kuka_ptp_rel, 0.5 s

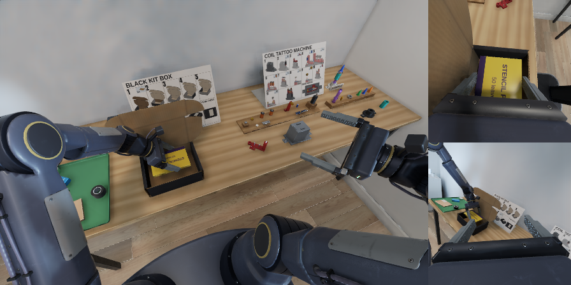R joints 26 -26 -50 122 52 92 33, 230 -364 403, 84 53 -12, 53 -75 40, 110. L joints -20 51 -13 93 42 41 68, 498 -24 110, 0 -60 -80, -100 0 0, 99. Torso joints 538. Base. Camera 43 -28 746, 58 -22 -78, -36 -93 0

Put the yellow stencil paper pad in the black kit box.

L: PTP_REL {A1 3.44, A2 4.82, A3 2.32, A4 -0.53, A5 1.90, A6 -3.69, A7 -4.69}
L: GRIP(89.4)
